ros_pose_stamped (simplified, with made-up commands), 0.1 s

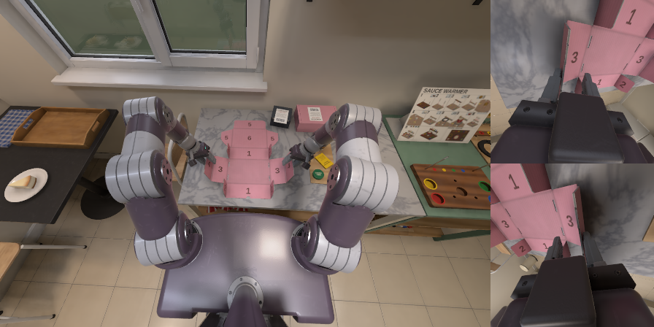R 454 -202 106, 0 39 -92, -1 -92 -39, 42. L 453 194 106, -1 -39 -92, 0 -92 39, 43. Base. Camera 11 2 857, 50 1 -86, 3 -100 0
right_pose: {position: {x: 0.4536, y: -0.2018, z: 0.1063}, orientation: {x: -0.980, y: 0.006, z: 0.003, w: 0.196}}
right_gripper: {position: 0.0423}
left_pose: {position: {x: 0.4534, y: 0.1938, z: 0.1057}, orientation: {x: 0.980, y: 0.000, z: -0.004, w: 0.197}}
left_gripper: {position: 0.0426}
base: {forward: 0.0000, left: 0.0000, turn_left: 0.000}

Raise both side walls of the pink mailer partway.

right_pose: {position: {x: 0.4532, y: -0.1674, z: 0.1301}, orientation: {x: -0.984, y: 0.006, z: 0.003, w: 0.179}}
right_gripper: {position: 0.0346}
left_pose: {position: {x: 0.4533, y: 0.1597, z: 0.1302}, orientation: {x: 0.984, y: 0.000, z: -0.005, w: 0.179}}
left_gripper: {position: 0.0350}
base: {forward: -0.0001, left: 0.0000, turn_left: 0.000}
